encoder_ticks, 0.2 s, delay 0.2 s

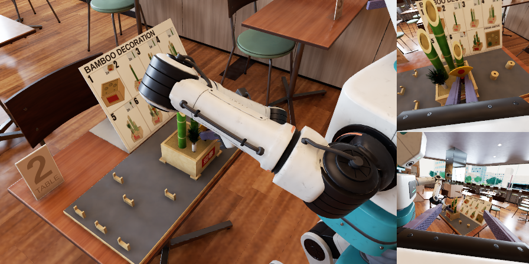R joints -22 54 63 104 -36 90 -50, 326 -385 1084, 45 89 -7, 89 -45 -2, 128. L joints 105 22 -130 131 -147 86 133, 477 140 808, 77 13 -62, 17 -99 0, 11. Torso joints 256. Base. Camera -74 598 1464, 58 -46 -67, -61 -79 0
1803,2667,2770,3230,1636,3072,1481,128,3246,2301,566,3544,380,3032,3565,11,256,0,0,2048

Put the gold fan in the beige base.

1803,2668,2771,3231,1636,3072,1482,128,3244,2290,555,3534,381,3023,3571,24,255,0,0,2048
